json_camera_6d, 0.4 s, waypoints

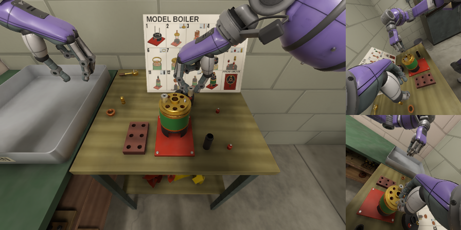R 48 -71 368, 0 67 75, -98 -17 14, 12, tips 15 33 124, 24 60 125, 6 60 126, -10 43 56. L -224 -92 324, 0 67 74, -97 19 -17, 26, tips 15 -27 124, 24 -68 126, 7 -67 125, -10 -40 66. Base. Head 0 48. Camera 411, 0 -67 -74
{"right": {"position": [0.048, -0.071, 0.368], "rotation": [-0.220, 0.727, -0.651, -0.976, -0.166, 0.144], "gripper": 0.012, "thumb": [0.015, 0.033, 0.124], "index": [0.024, 0.060, 0.125], "middle": [0.006, 0.060, 0.126], "ring": [-0.010, 0.043, 0.056]}, "left": {"position": [-0.224, -0.092, 0.324], "rotation": [0.258, 0.718, -0.646, -0.966, 0.192, -0.173], "gripper": 0.026, "thumb": [0.015, -0.027, 0.124], "index": [0.024, -0.068, 0.126], "middle": [0.007, -0.067, 0.125], "ring": [-0.010, -0.040, 0.066]}, "base": [0.000, 0.000, 0.000], "head": [-0.001, 0.838]}

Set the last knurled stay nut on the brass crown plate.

{"right": {"position": [0.035, -0.065, 0.376], "rotation": [-0.179, 0.733, -0.656, -0.984, -0.136, 0.117], "gripper": 0.000, "thumb": [0.015, 0.043, 0.121], "index": [0.023, 0.056, 0.124], "middle": [0.006, 0.054, 0.124], "ring": [-0.010, 0.042, 0.056]}, "left": {"position": [-0.225, -0.092, 0.324], "rotation": [0.259, 0.718, -0.646, -0.966, 0.192, -0.173], "gripper": 0.025, "thumb": [0.015, -0.026, 0.124], "index": [0.024, -0.067, 0.125], "middle": [0.007, -0.067, 0.125], "ring": [-0.010, -0.040, 0.065]}, "base": [0.000, 0.000, 0.000], "head": [-0.002, 0.837]}
